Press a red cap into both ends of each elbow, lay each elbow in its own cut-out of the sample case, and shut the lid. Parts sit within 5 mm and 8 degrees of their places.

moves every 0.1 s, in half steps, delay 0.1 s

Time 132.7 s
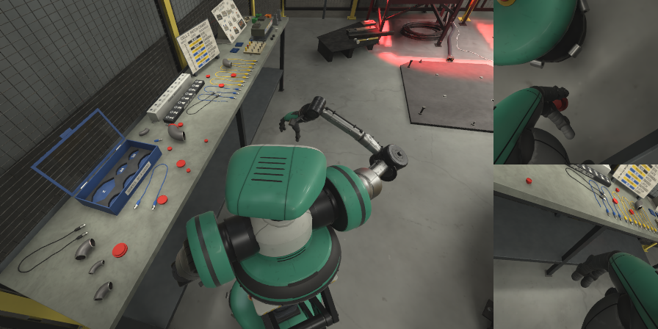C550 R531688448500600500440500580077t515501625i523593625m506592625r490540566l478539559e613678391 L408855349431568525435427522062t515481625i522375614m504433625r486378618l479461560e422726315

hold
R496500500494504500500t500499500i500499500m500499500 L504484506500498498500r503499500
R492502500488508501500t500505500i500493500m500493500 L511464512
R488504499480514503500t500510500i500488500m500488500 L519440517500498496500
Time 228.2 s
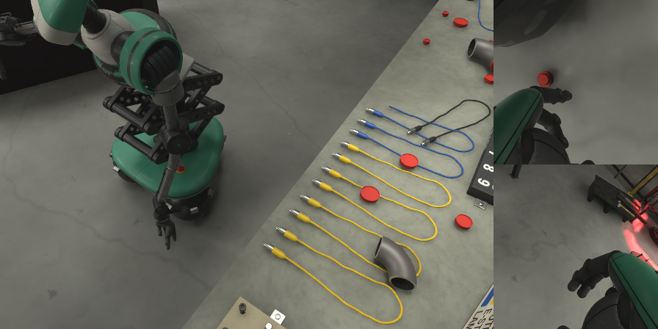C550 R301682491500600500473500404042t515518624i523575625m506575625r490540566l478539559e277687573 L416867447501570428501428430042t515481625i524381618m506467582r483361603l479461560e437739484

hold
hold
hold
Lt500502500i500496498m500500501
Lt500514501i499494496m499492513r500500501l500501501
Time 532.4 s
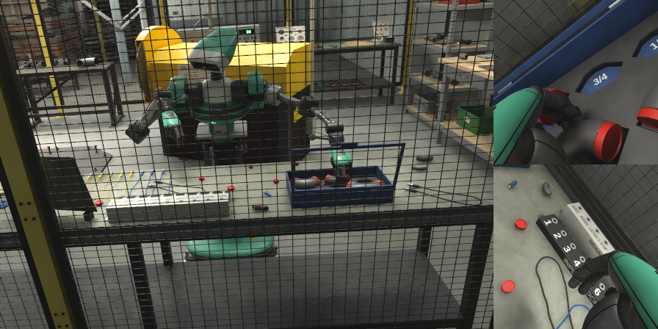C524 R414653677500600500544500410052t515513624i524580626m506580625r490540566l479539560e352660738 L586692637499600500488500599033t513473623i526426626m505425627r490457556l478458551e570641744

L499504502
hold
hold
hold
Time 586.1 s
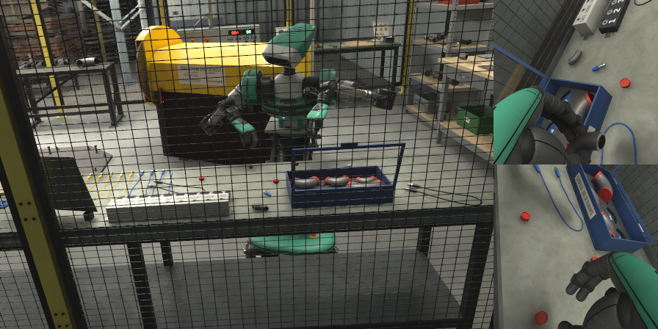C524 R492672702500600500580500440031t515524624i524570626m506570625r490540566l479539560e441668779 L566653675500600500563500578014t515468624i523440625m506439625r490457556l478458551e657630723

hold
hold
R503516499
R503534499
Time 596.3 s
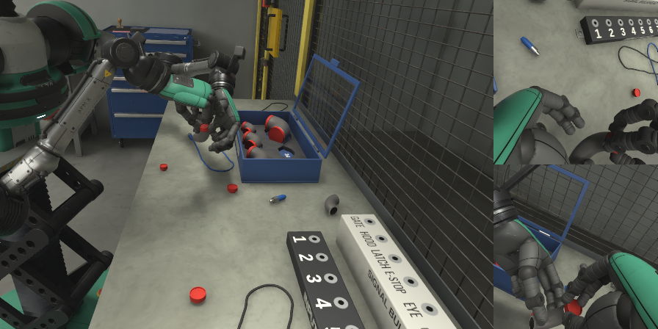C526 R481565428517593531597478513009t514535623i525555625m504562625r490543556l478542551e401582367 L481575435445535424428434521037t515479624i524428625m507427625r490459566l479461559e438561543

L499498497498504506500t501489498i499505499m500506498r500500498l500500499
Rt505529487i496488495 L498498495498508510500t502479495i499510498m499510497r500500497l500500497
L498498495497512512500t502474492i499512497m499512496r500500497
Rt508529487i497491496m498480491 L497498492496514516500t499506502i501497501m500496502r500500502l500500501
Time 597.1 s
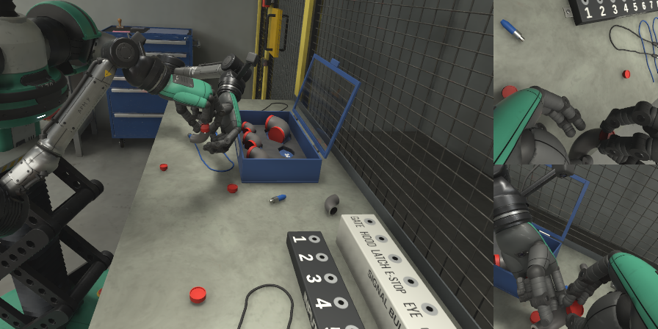C526 R481565428517593531597478513008t511535623i523553624m507564626r490543556l478542551e401582367 L479574433430522432443425534035t515480625i524430625m506430626r490460566l478461559e441562534

Rt509519493 Lt501496499
hold
hold
hold
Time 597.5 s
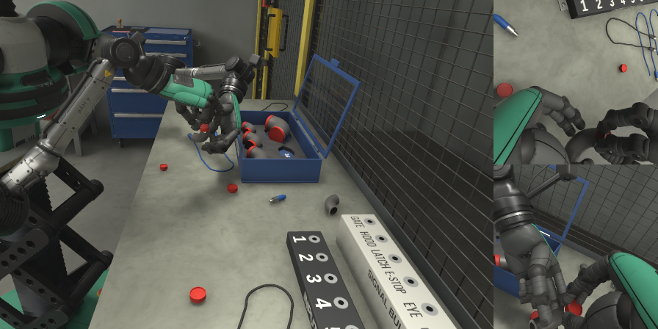C526 R481565428517593531597478513009t515535623i524554625m507564626r490543556l478542550e401582367 L479574433429521433445424535033t515478624i524430625m506430626r490460566l479461559e441562534

Lt500499500
hold
Lt500496500i500504500m500505500
Lt500496500i500505500m500506500
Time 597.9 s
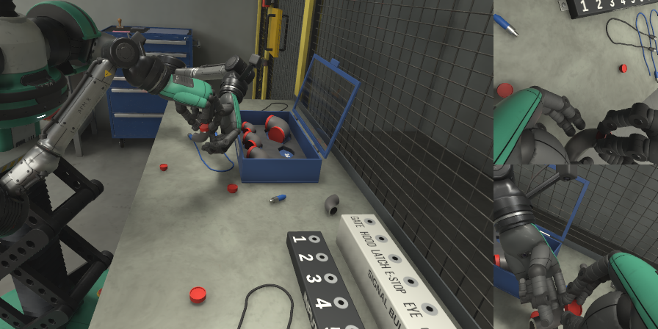C526 R481565428517593531597478513009t517535623i524554625m507563625r490543556l478542550e401582367 L479574433429521433445424535032t515477624i524430625m506430626r490460566l479461559e441562534

Rt502519492 Lt500496500i500505500m500506500
Lt500496500i500505500m500506500
Lt500496500i500505500m500506500
Lt500496500i500505500m500506499
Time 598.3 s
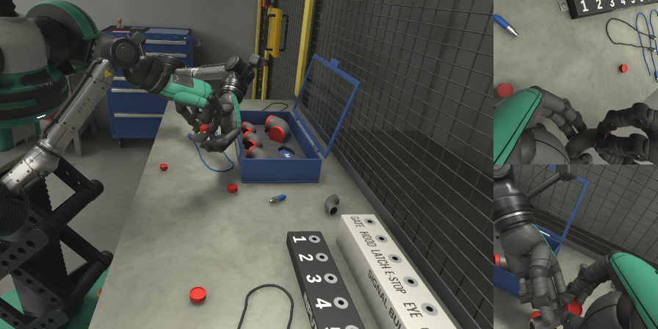C526 R481565428517593531597478513009t516535623i524554625m507563625r490543556l478542550e401582367 L479574433429521433445424535021t515472624i524436625m506437626r490460566l479461559e441562534

Lt500501500i500501500m500502499
Lt500491497i499504498m500505497r500500499l500500499
Lt501480494i498509497m499509496r500500497l500500497
Lt502472489i497513495m499513493
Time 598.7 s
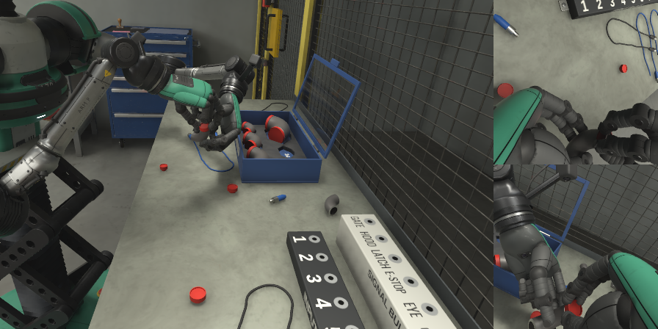C526 R481565428517593531597478513009t516535623i524554625m507563625r490543556l478542550e401582367 L479574433429521433445424535017t516471624i524438625m506439625r490460566l479461559e441562534

Lt502474490m499513494r500500497l501500497
Li498514495m500514494r500500497
Rt502519493i498495498 Ll500500498
Lr500500497l500500498
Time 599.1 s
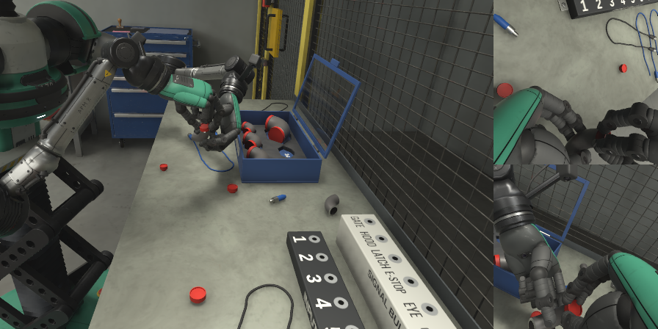C526 R481565428517593531597478513009t516535623i524554625m507563625r490543556l478542550e401582367 L479574433429521433445424535014t516468624i523439625m506440625r490460562l479461556e441562534

hold
Lm498515493r500499497l500499498
R499496497
R499492497
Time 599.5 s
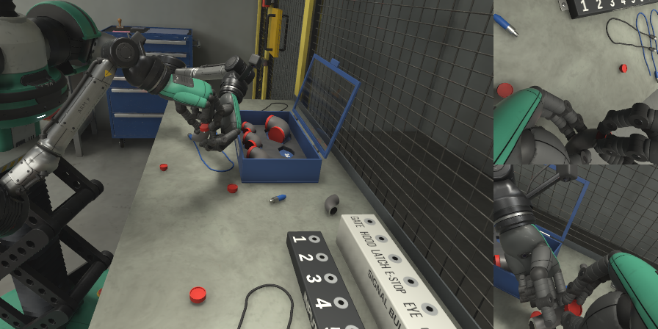C526 R481565428517593531597478513009t516534623i524555625m507563625r490543556l478542550e401582367 L479574433429521433445424535014t516468624i524439625m505440625r491459558l479460553e441562534

R499490497t502521492m498483492 Lt502475490m500514494r499499498l500499499
R499490497t502524490i498493497m498482491
Rt503527488i497491496m499481490
Rt503528487 Lt501474490m500513494r500498499l500499499
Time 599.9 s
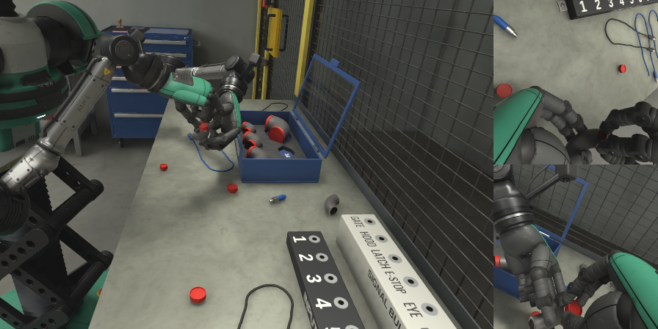C526 R480564427517593531597478513009t516535623i524554624m504563625r490543556l478542550e401581367 L479573432429521433445424535014t516469624i524440625m506441625r490458556l478459552e441562533

Ri497490496m501480490
Rt503529487
Rt501518494i499494498m499487495
Rt499497501i501503501m497502501 Lt500482493i498513495m499509496
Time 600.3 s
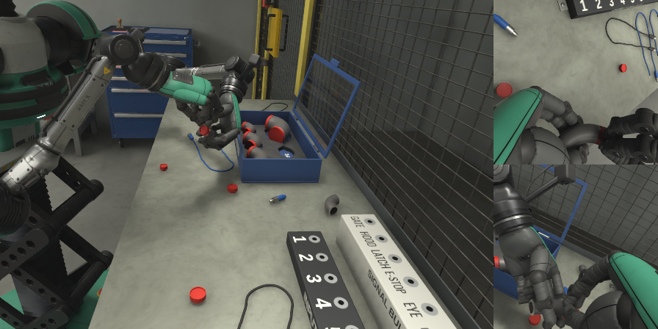C526 R481563427517593531597478513000t517545620i523552624m508551620r490543556l478542550e401581367 L479574433429521433445424535000t516454619i523446623m506449621r490457556l478458551e441562533

Rt499485504i501511501m499515505r500498504l501498502 Lt501490496i499508498m500505498
Rt499481503i501516501m500519504l501498505 Lt502488494i498509497m500506497
Rt499485502i500514501m500512501r500498507l500499504 L500500500t502486494i498510497m500507497
R500498500m500505500r500499504l500499506 Lt498510505i500496502m500495504r500502505l501502504
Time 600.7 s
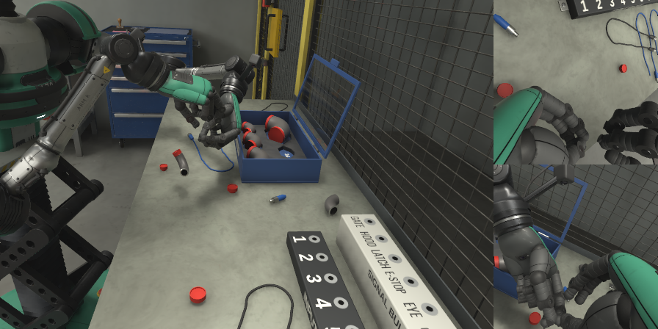C526 R480563427517593531597478513022t516529624i524565625m507568625r490542559l479540554e401581367 L479574433429521433445424535000t517454620i523447624m506450622r490457556l478458551e441562534

Ri500503500r500500504 Lt498506505i501501502m500499504r500503510l501503509
Ri500501500r500500502l501500504 Lt498503504i500502501
Rr500500502 Lt499497501i500505500
Rr500500502 Lt501488496i498507497m499506497r500500501l501500500
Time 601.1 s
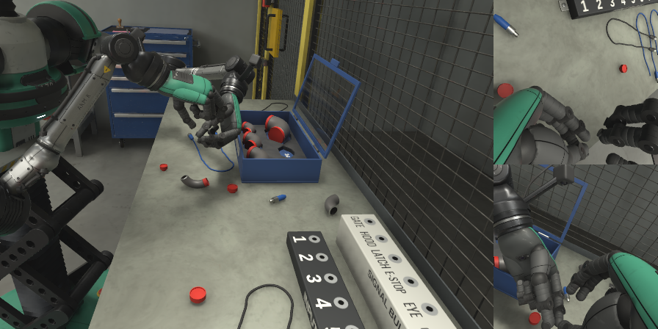C526 R481563427517593531597478513031t515524624i524570625m507570625r490541564l479539559e402581367 L479574433429521433445424535000t515460625i524447626m506449626r490460565l479461559e441562534

Lt502481492i498509496m499509495r500500497l500500497
Rr500499501 Lt501487495i499506498m499506497l501500497
Lt501494498i499503499m500503498r500500497l501500497
Lt500497499i499502499m500502499r500500497l501499498
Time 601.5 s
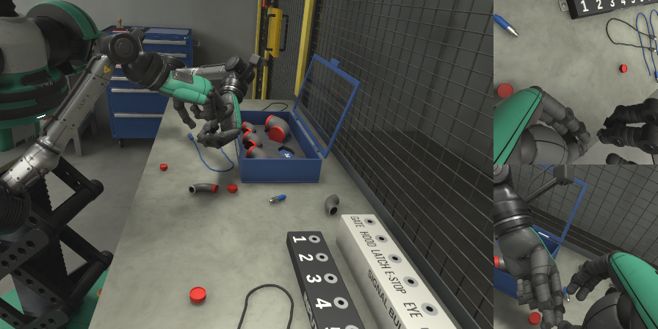C526 R481563427517593531597478513031t515524624i524570625m507570625r490540566l479539560e402581367 L479574433429521433445424535000t515456624i524449625m506450625r490460563l479461557e441562534

Lt500497499i499502499l500500498
Lm500501499r500499498l500499499
Rt500499500i500501500
R497490497 L506498507t501501499i500498500m500498500r500499500
R497480492500498500500 L515494517t500510500i501490501m500489501r500500502l500500502
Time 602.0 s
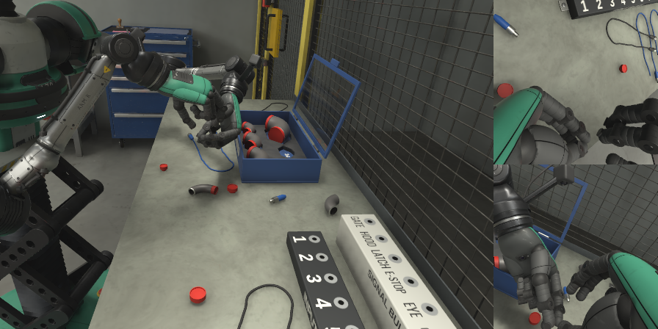C526 R480562427517593531597478513032t515523624i524570625m507570625r490540566l479539560e402581367 L480574433429521433445424535000t515458624i524449625m506449625r490459560l479460555e441562534

R491472479498492499500 L526488532502502494500t500518500i502486500m500482500r500502504l501502503
R486470466494482498500 L530484549505506487500t500517501i500484500m500484500l501502503
R482486456490468498500 L522482557513512475500r500501503l500501503
R479508450488458497500 L507482557516516466500t500504500
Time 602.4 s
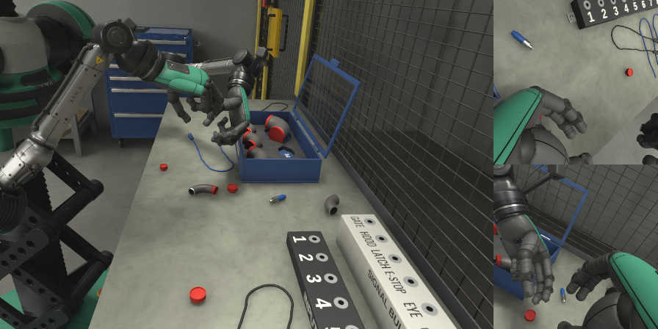C526 R478557421514595530594478527033t515523624i524571625m507570625r490540566l479539560e401578363 L485571443428531437439428534029t515475625i524432625m506431625r490461564l479462558e441558536

R477526450488454497500 L494484556519518460500
R477532451488452497500 L487484553520520456500r500499501
R476536453486452497500 L484484550521520455500
R476536453486452497500 L482486549520520456500
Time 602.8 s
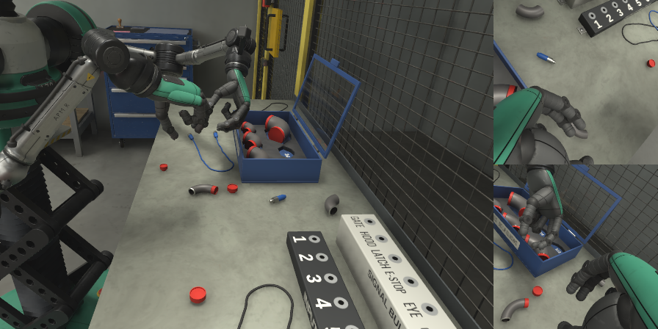C526 R472564410506597524578480559033t515523624i524571625m507570625r490540566l479539560e394578357 L484569455436561453424446535031t515476624i524430625m506430625r490460566l479461559e439553545

R477536451486452497500 L480488548520520456500
R477536451486452497500 L480486548520520456500
R476536453486452498500 L480486548522520457500e477472545
R476536453486452498500 L479488550522520457500
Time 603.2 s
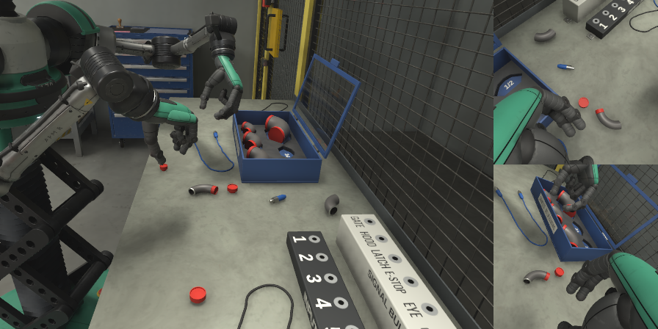C526 R467571401502599517555485582033t515523624i524571625m507570625r490540566l479539560e391577354 L481568464452582470415465539031t515476624i524430625m506430625r490460566l479461559e436550552

R476536453486452497500 L479488550519520458500
R475536455486452497500 L479490550519520458500
R477536456486452497500e492472477 L480490548519520458500
R477534456486454498500e490458468 L479490545519520458500
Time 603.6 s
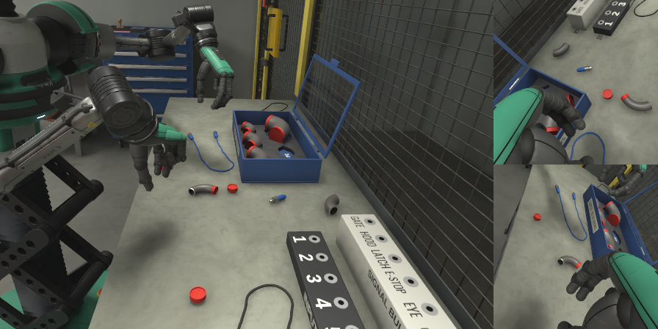C526 R462579390500600508522493597033t515523624i524571625m507570625r490540566l479539560e390576352 L477566476478597488414486548031t515476624i524430625m506430625r490460566l479461559e429546562

R481526462488464497500e491462470 L482492538516516466500
R487518475492474499500e494472478 L487496527512510477500
R495510487496486500500e496482488 L495498513506506490500
L500500504
